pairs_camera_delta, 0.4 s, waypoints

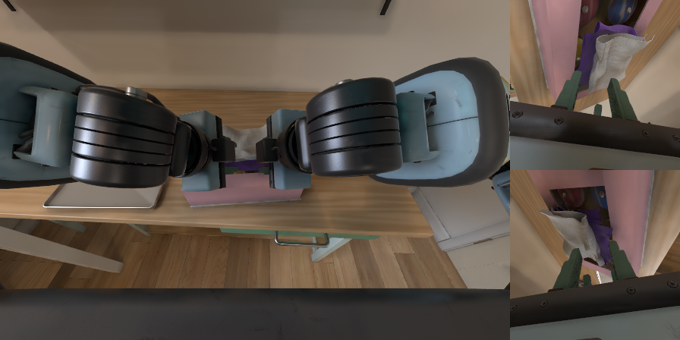R 20 -26 350, -31 3 95, 5 100 -2, 40. L -50 -26 350, 30 -1 95, -7 -100 1, 40. Base. Head 0 52. Camera 401, 0 -62 -79

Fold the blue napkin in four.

R: position x=+14 y=-24 z=-5 rotation rx=-10.3 ry=+2.1 rz=+0.3 | L: position x=-16 y=-23 z=-4 rotation rx=-9.8 ry=-1.8 rz=+0.7 grip=+1 | base forward=+0 left=+0 turn_left=+0.0 | head pan=-0.1 tilt=+0.0
